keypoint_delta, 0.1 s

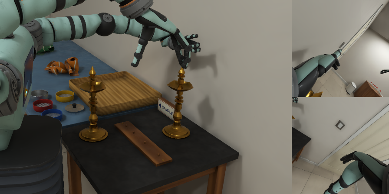R 37 211 663, 0 100 0, 98 0 18, 81, tips 13 -10 103, 18 89 104, 3 90 105. L 155 333 1237, -29 0 -96, -96 0 29, 0, tips 54 -80 67, 19 -67 88, 4 -70 93. Base. Camera 701, 2 40 92, 100 -5 0

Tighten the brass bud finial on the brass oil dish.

done
